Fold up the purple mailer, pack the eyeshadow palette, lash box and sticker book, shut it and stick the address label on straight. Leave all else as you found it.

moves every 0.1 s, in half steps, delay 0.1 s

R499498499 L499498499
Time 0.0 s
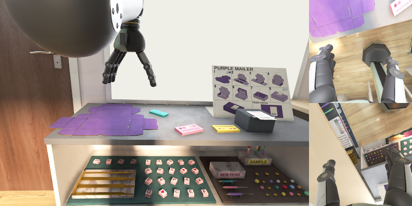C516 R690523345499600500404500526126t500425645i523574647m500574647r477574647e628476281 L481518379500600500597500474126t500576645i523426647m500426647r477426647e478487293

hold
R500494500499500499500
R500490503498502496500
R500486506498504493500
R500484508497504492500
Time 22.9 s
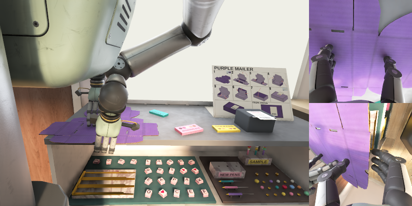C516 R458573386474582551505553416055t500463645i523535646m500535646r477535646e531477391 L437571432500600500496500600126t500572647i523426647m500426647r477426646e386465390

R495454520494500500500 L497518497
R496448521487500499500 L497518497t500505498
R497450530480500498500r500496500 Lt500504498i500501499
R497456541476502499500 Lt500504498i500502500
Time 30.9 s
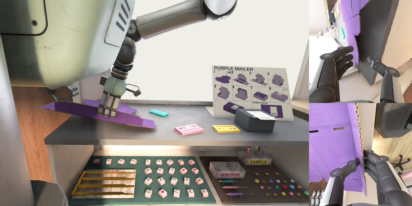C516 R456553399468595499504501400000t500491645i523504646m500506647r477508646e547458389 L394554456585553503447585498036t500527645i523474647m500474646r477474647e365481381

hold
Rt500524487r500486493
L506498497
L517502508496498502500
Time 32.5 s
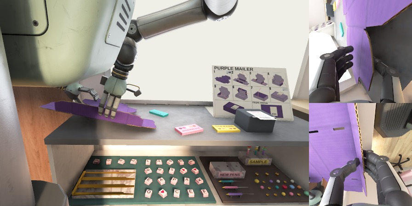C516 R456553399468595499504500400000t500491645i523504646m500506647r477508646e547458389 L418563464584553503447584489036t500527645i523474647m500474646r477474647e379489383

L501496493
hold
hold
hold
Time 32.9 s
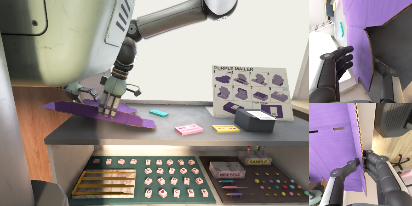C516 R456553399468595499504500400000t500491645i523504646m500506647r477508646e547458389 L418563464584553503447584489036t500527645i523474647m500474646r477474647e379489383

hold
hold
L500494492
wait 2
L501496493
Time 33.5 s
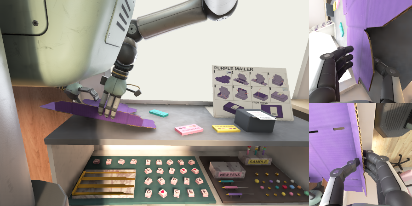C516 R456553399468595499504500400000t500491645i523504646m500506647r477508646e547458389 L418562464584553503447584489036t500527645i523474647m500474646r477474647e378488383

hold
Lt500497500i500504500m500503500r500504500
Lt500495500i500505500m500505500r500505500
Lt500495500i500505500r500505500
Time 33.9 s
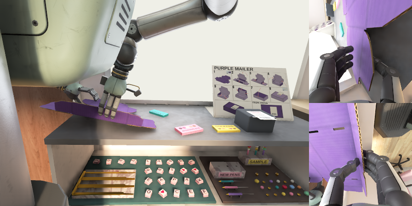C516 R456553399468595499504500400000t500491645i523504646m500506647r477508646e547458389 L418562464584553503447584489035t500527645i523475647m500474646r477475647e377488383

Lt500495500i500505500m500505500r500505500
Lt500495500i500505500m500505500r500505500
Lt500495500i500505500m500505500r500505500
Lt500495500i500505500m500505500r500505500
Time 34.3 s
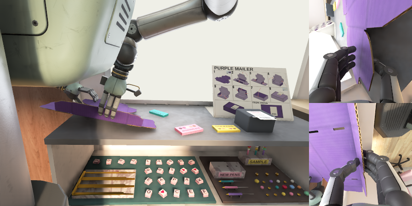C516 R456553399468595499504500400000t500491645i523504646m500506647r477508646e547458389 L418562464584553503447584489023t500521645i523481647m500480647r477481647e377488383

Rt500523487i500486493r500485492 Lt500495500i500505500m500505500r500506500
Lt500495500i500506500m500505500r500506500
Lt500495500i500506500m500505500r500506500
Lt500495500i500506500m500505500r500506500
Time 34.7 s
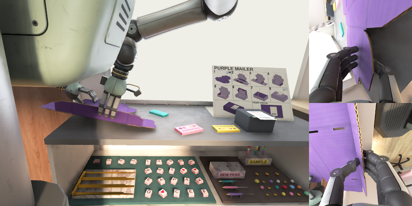C516 R456553399468595499504500400000t500491645i523504646m500506647r477508646e547458389 L418562464584553503447584489010t500515645i523488647m500487647r477488647e377488383

Lt500495500i500506500m500505500r500506500
Lt500495500i500506500m500505500r500506500
Lt500500499i500501499m500505500r500501499
Lt500495498i500504498m500502499r500504498
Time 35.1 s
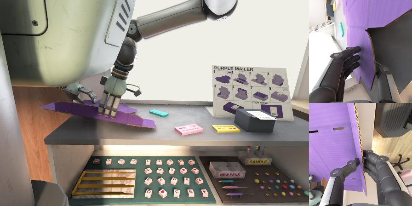C516 R456553399468595499504500400000t500491645i523504646m500506647r477508646e547458389 L418562464584553503447584489003t500512646i523492648m500492647r477492648e377488383

Lt500485493i500509496m500506497r500509496
Lt500476487i500513494m500510495r500513494
Lt500474485i500515493m500512494r500514493
hold
hold
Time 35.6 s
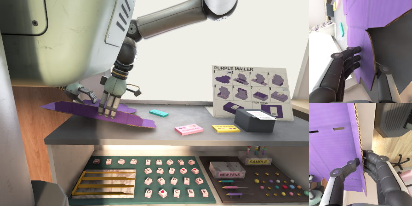C516 R456553399468595499504500400000t500491645i523504646m500506647r477508646e547458389 L418562464585553503447584489000t500510645i523493647m500494646r477494646e377488383

hold
hold
L501498496
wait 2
L500496494
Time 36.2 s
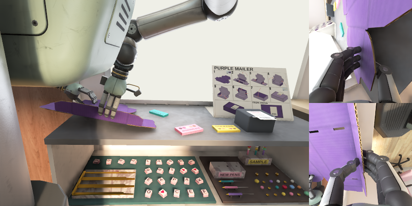C516 R456553399468595499504500400000t500491645i523504646m500506647r477508646e547458389 L418563464585553503448584489000t500510645i523494647m500494646r477494646e378489383

hold
R500500497 L500496494503500500500
R500510494506500497500 L502496489517502497500
R500520494511502491500 L505492483534504493500
R498526493514502488500 L508488477542506490500
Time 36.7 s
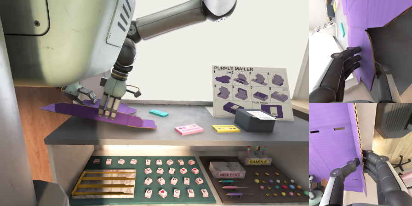C516 R456555399470595501504503400000t500491645i523504646m500506647r477507646e547458389 L418562463586551506449586497000t500510645i523493647m500494646r477494646e374488382

R497528494515502487500 L509488476546508489500
R497530494516502485500 L511490477548508490500
R498530496518502487500 L512492478548508490500
R499528499518502487500e444506510 L512490476548508490500
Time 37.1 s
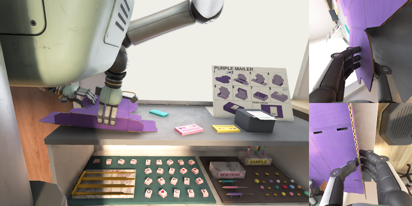C516 R456563397482597513504514401000t500491645i523504646m500505647r477507645e536461392 L420560459591538519458585533000t500510644i523493647m500494646r477495646e354490373

R499528499518502487500 L512490473546508489500r500512495
R497520500514502491500 L510484469548508490500
L512480464548510490500
Rt500526485i500487494m500486494r500489496 L511474459548512490500
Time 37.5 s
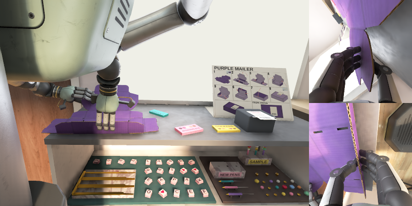C516 R456566397488597522504522403000t500491645i523504646m500505646r477506645e529461394 L420556456594525524465572560000t500510645i523493647m500494646r477495646e349493368

L511472456546514491500
L511472456546514494500
L510478454546514494500
L510480452545514496500
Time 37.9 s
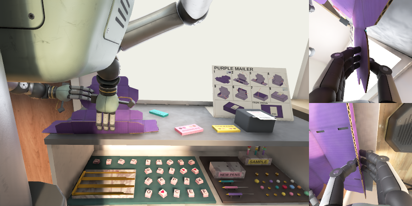C516 R456566397488597522504523403000t500491645i523504646m500505646r477507645e528461394 L421549446597510522476545586000t500509644i523494647m500494646r477495646e342495361

L508482450547516497500
L507486449547516497500
L505490447545514498500
L505496447545514501500
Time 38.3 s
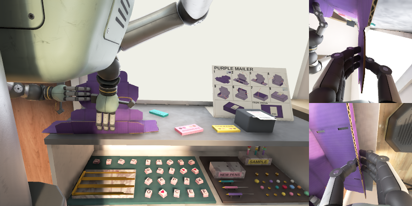C516 R456566397488597522504523403000t500491645i523504646m500505646r477507646e528461394 L422545436599501514486512598000t500509644i523494647m500494646r477494647e339494358

L504502446547512503500
L505506445548512504500
L504510443548510504500
Rt500525485m500485493r500488494 L502516442547508503500
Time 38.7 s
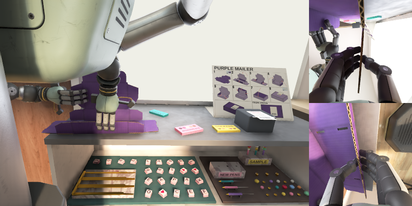C516 R456566397488597522504523403000t500491645i523504646m500505646r477507646e528462394 L422544427600500507494481598000t500509644i523494647m500494646r477494647e337492357

L502524442547504503500
L501528443547502503500t500478487r500514493
L501530446541502503500
L499524463528502502500
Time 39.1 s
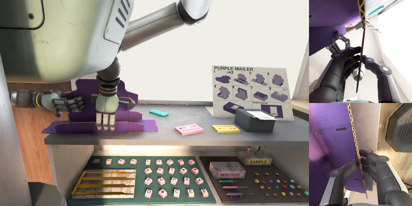C516 R456567397488597522504523403000t500491645i523504646m500505646r477508646e528462394 L423548415600500504496448586000t500509644i523495646m500494646r477493647e334490354

L498512482
Rt500524486r500485494 Lt500478488r500516492
hold
L500502497t500480489i500511495m500510495r500515493
L499496513484500499500t500491496i500505498m500505498r500507497
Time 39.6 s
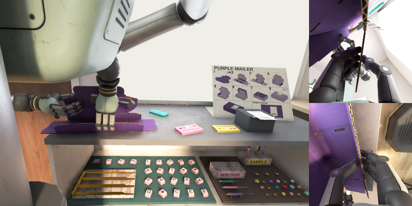C516 R455567397488597522504523403000t500491644i523504646m500506647r477508646e528462394 L423550412600500504497441581000t500509644i523495646m500494646r477493647e333489353

L498486531462500497500t500501500i500501500m500499500r500499500
L497480550445500498500i500499500
L499480559436498498500m500499500r500499500
L501482566433494495500t500500499i500499500m500499500
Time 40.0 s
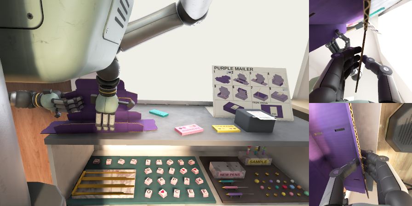C516 R455567397488597522504523403000t500491644i523504646m500506647r477508646e528462394 L422547418600500505496462592001t500511644i523494647m500492646r477492648e334490354

L501488566433488495500t500501500i500498500m500498500r500498500
R503504500494502497500 L499498565436482498500t500506500i500494500m500494500r500493499
R503504500489502498500 L498504564436480501500t500512501i500489500m500491500r500489499
R503504503483502498500 L476506546451472503500t500517500i500487500m500488500r500488499e487490496
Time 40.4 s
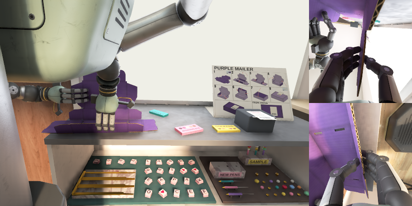C516 R455567397489597521504521402000t500491644i523504646m500506647r477508646e528462394 L422545433599501513487510599005t500513644i523491647m500490646r477489648e337493356

R504504504482502499500 L446502523469464510500t500517500i500486500m500487500r500488499e457472470
R504504504482500499500t500523487m500484492r500484492 L424502503488466522500t500513500i500487500m500487500r500489500
R504504504483500498500 L420504491501476534500t500510500i500488500m500488500r500489500
R503504503483502498500 L440510485507494545500t500510500i500488500m500488500r500489500
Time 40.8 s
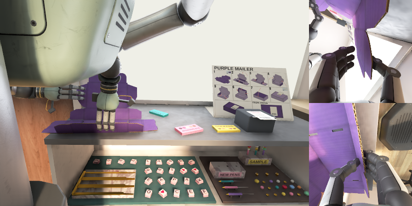C516 R455567398489599509504510401000t500492644i523504646m500506647r477509647e529462394 L411546440593514534464532587037t500530644i523476647m500476646r477475646e330488351

R503504503482502499500 L463512484510512556500i500491500m500491500r500491500
R504506504482502499500 L480514484512526560500
R504506504482500499500m500483492r500482492 L488514481512530560500t500501500
R504506501487500499500 L494514480512532560500
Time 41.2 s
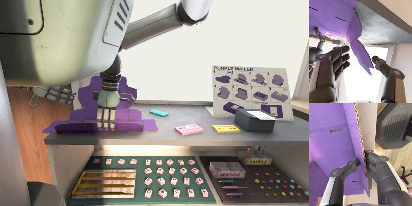C516 R455567399490599495504496400000t500492644i523504646m500506647r477510647e529462394 L401550437582549530462507592058t500539644i523464647m500464646r477464647e324469351

R504506498493502499500 L495514482512534560500
R504506498 L496514480512534560500
Rt500522488r500481490 L496516480511532559500
L500510486507524542500
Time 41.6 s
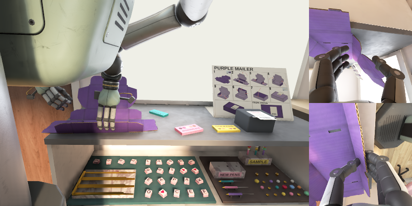C516 R455567399490599491504492400000t500492644i523504646m500507647r477510647e528463394 L399554433563575520483488598058t500539644i523464647m500463646r477463647e328459357

L503502494502510518500e518490519
hold
hold
hold
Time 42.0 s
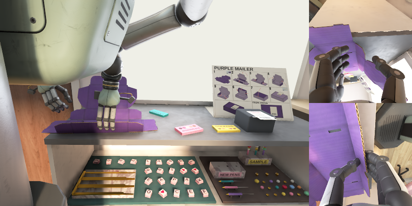C516 R455567399490599491504492400000t500492644i523504646m500507647r477510647e528462394 L398556431549585517496483598058t500539644i523464647m500463646r477463647e331455360

hold
L503498500
L503498503
Rt500521489m500482491r500480490 L504500504
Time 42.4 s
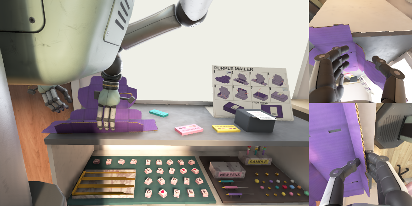C516 R455567399490599491504492400000t500492644i523504646m500507647r477510647e528462394 L398556431550585517496483598058t500539644i523464647m500463646r477463647e331455361

hold
hold
hold
L511516500495494512500
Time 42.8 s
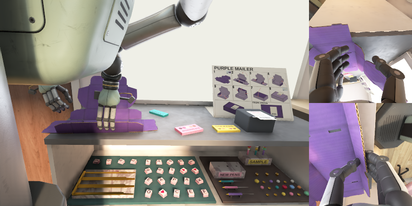C516 R455567399490599491504492400000t500492644i523504646m500507647r477510647e528462394 L399556432550585517496483598058t500539644i523464647m500463646r477463647e332455361

L524536501489488520500
L539548496489486520500
L545548487492488517500
L537532463495494512500
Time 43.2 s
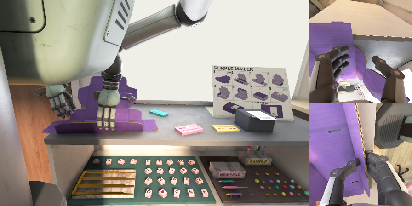C516 R455567399490599491504492400000t500492644i523504646m500507647r477510647e528462394 L404564432537592514490489599058t500539644i523464647m500463646r477463647e338457368

L526510445
L523494437
Rt500520490r500479489 L533484441
L548480454
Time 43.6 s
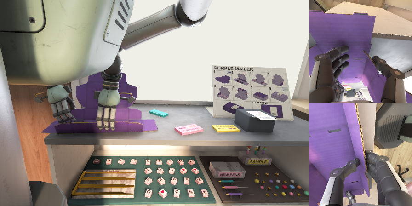C516 R455567399490599491504492400000t500492644i523504646m500506647r477510647e528462394 L411566419534593514488489599058t500539645i523464647m500463646r477463647e338458368

L560482471
L559490489e534494529
L552492500t500498501
L527474500
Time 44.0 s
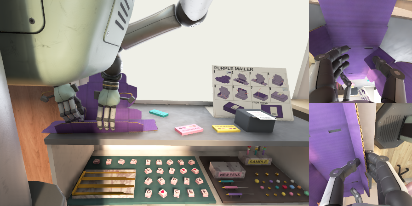C516 R455567399490599491504492400000t500492644i523504646m500506647r477510647e528463394 L422564416534593514489490599058t500539645i523464647m500463646r477463647e342457371

L498450490499500499500
L482434469496500499500
L476432447493500499500
L476456420490500499500
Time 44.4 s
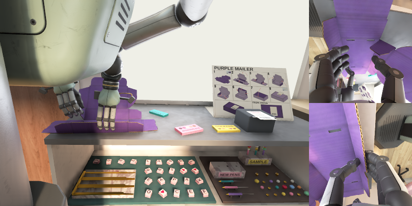C516 R455567399490599491504492400000t500492644i523504646m500506647r477510647e528463394 L421553411535593512488492599057t500538645i523464647m500463646r477463646e340452369

L478488397487500499500t500501499e460494457
L479502388487500499500e462500456
L479508390487500499500
Rt500520491m500481490r500478488 L483530410489500500500
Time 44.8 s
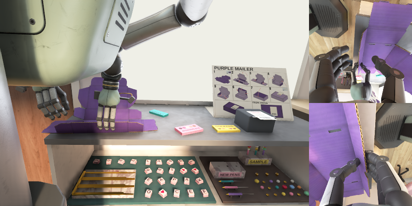C516 R455567399490599491504492400000t500492644i523504646m500506647r477510647e528463394 L415550387536593503488501599057t500538645i523464647m500463646r477463647e328450357

L488554434492502500500
L495568479496502499500
L501566520
L505538551e525512535
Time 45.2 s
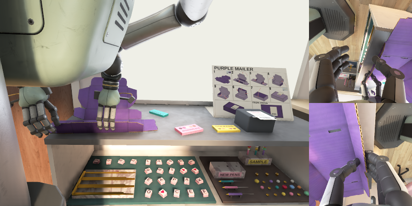C516 R455566399490599491504492400000t500491644i523504646m500506647r477509647e528463394 L413562380536593499489505599058t500539645i523464647m500463646r477463646e327456355

L511506568e530492539
L529488566
L549486554t500501501
R504508496499500501500 L558490532
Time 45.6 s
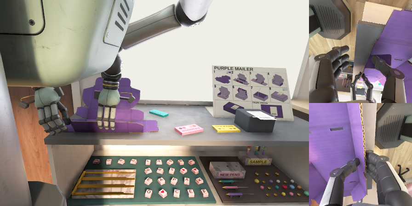C516 R455566399491599492504492400000t500491645i523505647m500506647r477508646e528463394 L419563394536593499489505599057t500538645i523464647m500463646r477463647e336457365

L557492512
L538478500
L521460498
R504506496 L513448495500500500500
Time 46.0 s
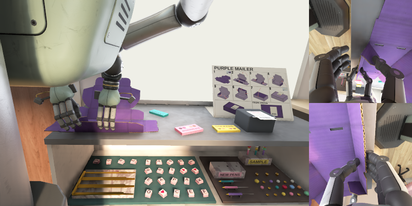C516 R455566399490599492504492400000t500491645i523505647m500506647r477508646e528463394 L427560396536593499489505599058t500539645i523464647m500463646r477463647e341457370

L510452493
L507472496e504480501
hold
L503498500
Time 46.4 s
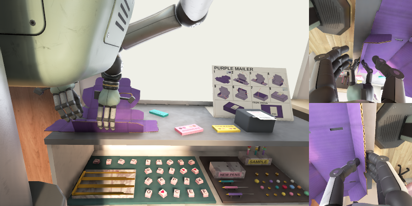C516 R455566399490599492504492400000t500491645i523505647m500506647r477508646e528463394 L429552395536593499489505599058t500539645i523464647m500463646r477463647e341452370

hold
hold
hold
L500500497
hold
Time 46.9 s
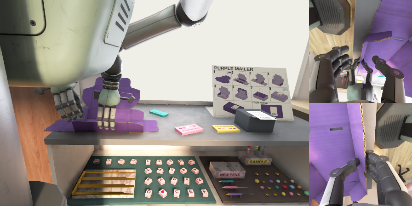C516 R455566399490599492504492400000t500491645i523505647m500506647r477508646e528463394 L429552395536593499489505599058t500539645i523464647m500463646r477463647e341451370

hold
hold
L476494505500498492500t500503499i500496500m500496500r500496500
L450490513496498480500t500506499i500492500m500493500r500493500
Rt500519491i500486493r500480488 L423488521495496470500t500510499i500490500m500490500r500490500
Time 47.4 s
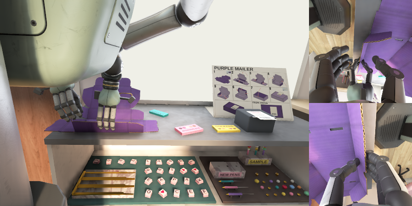C516 R455566399490599492504492400000t500491645i523505647m500506647r477508646e528463394 L427552395538592499488506599059t500540645i523463647m500463646r477463647e338452368

L412488530492494462500t500511500i500489500m500489500r500489500
L420492551487488458500t500512500i500489500m500488500r500488500
L436498569481480455500t500512500i500488500m500488500r500488500
L460504581479476455500t500513500i500488500m500488500r500488500
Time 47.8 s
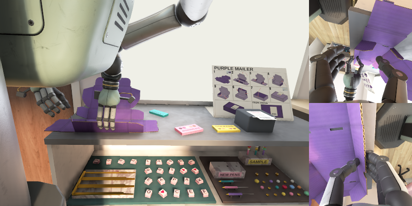C516 R455566399490599492504492400000t500491645i523505647m500506647r477508646e528463394 L408549405564576496485518597087t500552645i523448647m500448647r477448647e324459351

L477510586477472460500t500512500i500488500m500489500r500489500
L490510575481476468500t500512500i500489500m500489500r500489500
L493508557484480477500t500512500i500489500m500489500r500491500
L497504530491488486500t500511500i500491500m500493501r500493500
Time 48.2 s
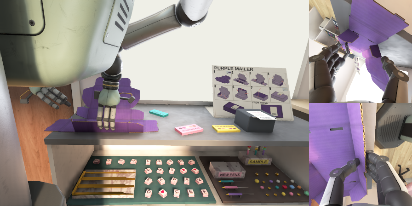C516 R455566399490599492504492400000t500491645i523505647m500506647r477508646e528463394 L404551421582557498476537590112t500565645i523435647m500435647r477435647e327467355

L500500508t500507500m500495500r500494500
Li500498500
hold
Lt500501500m500499500
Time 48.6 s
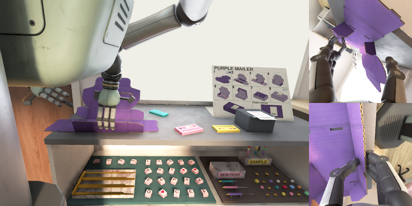C516 R455566399490599492504492400000t500491645i523505647m500506647r477508646e528463394 L403551425585552500474542587126t500575645i523426647m500427647r477426647e328470356

Lt500505498i500495498m500494498r500495498
Lt500514491i500486492m500485492r500486492
Lt500522485i500478487m500478487r500478487
Lt500522482i500479485m500478485r500478485
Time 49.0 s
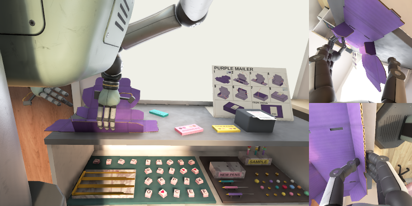C516 R455566399490599492504492400000t500491645i523505647m500506647r477508646e528463394 L403551425585552500474542587126t500583641i523417643m500417643r477417643e328470356

Lt500516486i500484488m500484488r500484488
Lm500492493
hold
hold
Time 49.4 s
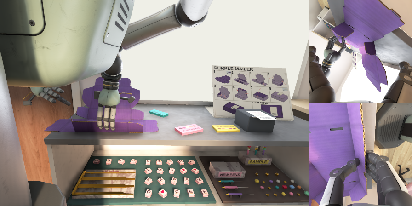C516 R455566399490599492504492400000t500491645i523505647m500506647r477508646e528463394 L403551425585552500474542587126t500601626i523398629m500398629r477398629e328470356

Lt500491509i500503503m500503503r500503503
Lt500489511
Lt500483514
Lt500481513m500501501
hold
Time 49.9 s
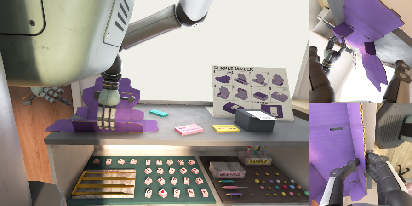C516 R455566399490599492504492400000t500491645i523505647m500506647r477508646e528463394 L403551425585552500474542587126t500593635i523401631m500401631r477401631e328470356

hold
hold
hold
hold
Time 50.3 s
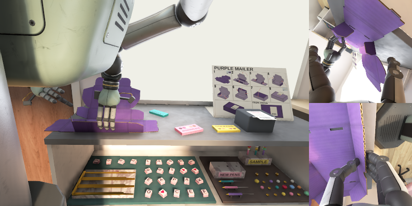C516 R455566399490599492504492400000t500491645i523505647m500506647r477508646e528463394 L403551425585552500474542587126t500578644i523401632m500401632r477401632e328470356

L520518505501502496500
L537536510501504493500
L554544512503510491500
L563538512503514491500
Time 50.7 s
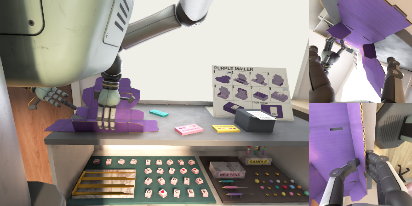C516 R455566399490599492504492400000t500491645i523505647m500506647r477508646e528463394 L410558427588548497479542588126t500578644i523401632m500401632r477401632e334476361

R503506500504500501500 L569524505501520496500
R504504504510498501500 L568510498501522499500
R504504507513498501500i500485492r500479487 L549496483504518501500
R503504508513500501500 L527490468509512505500e499476504
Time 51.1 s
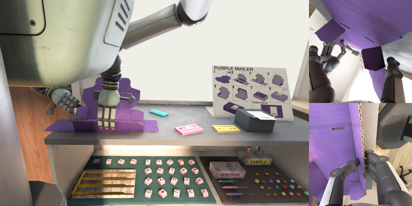C516 R456566400490599497505497400000t500491645i523505647m500506647r477507645e528462394 L422561426588546486493542590126t500578644i523401632m500401632r477401632e343479369

R500504508513500501500 L513492460517506508500e476472488
R500504508511498502500r500481489 L509498461527502506500e467478477
R500504506509498503500 L508508471533502506500t500498501e471490476
L506516481536502506500
